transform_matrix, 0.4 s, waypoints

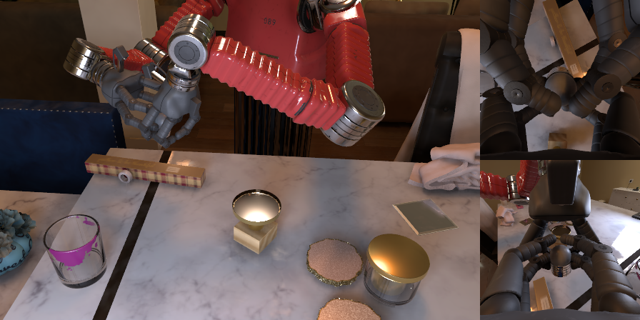R 536 200 215, -24 93 -27, 97 25 0, 5, tips 18 -13 143, 18 8 142, -18 24 147, -18 -23 146. L 535 209 163, 9 -35 -93, -97 -25 0, 33, tips 18 24 131, 18 -24 131, -18 -9 126, -18 10 126. Camera 895 859 610, -54 -62 -57, -76 65 1
right matrix: -0.072 0.968 -0.241 0.536 0.265 0.252 0.931 0.200 0.962 0.003 -0.274 0.215; gripper: 0.005; thumb: 0.018 -0.013 0.143; index: 0.018 0.008 0.142; middle: -0.018 0.024 0.147; ring: -0.018 -0.023 0.146
left matrix: 0.234 -0.968 0.088 0.535 -0.902 -0.250 -0.352 0.209 0.362 0.003 -0.932 0.163; gripper: 0.033; thumb: 0.018 0.024 0.131; index: 0.018 -0.024 0.131; middle: -0.018 -0.009 0.126; ring: -0.018 0.010 0.126

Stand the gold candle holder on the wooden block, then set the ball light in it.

right thumb: 0.018 -0.012 0.143; middle: -0.018 0.008 0.142; ring: -0.018 -0.008 0.142
left matrix: 0.234 -0.968 0.086 0.535 -0.903 -0.249 -0.351 0.209 0.361 0.005 -0.933 0.163; gripper: 0.034; thumb: 0.018 0.025 0.131; index: 0.018 -0.026 0.131; middle: -0.018 -0.010 0.126; ring: -0.018 0.011 0.126
